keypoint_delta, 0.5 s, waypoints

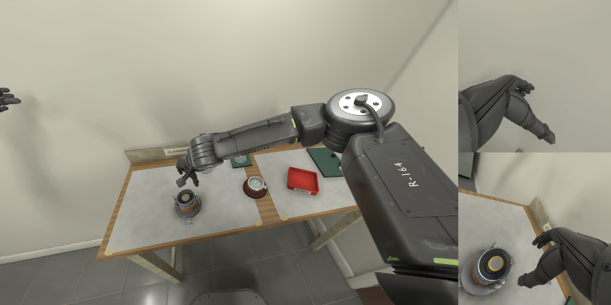R -133 417 314, -2 100 2, -73 -2 68, 65, tips 13 2 105, 20 79 106, 5 81 105, -8 34 56, -18 33 50. L -514 153 348, 55 22 81, 83 -3 -56, 81, tips 13 10 103, 18 -89 104, 3 -90 105, -11 -90 102, -24 -88 86. Base. Camera 519, 0 69 72, 100 0 0

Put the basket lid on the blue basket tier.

R547514584454504558505489510t500515500i500481500m500481500r500500500l501499500 L501500500499500501499500501 B500500500
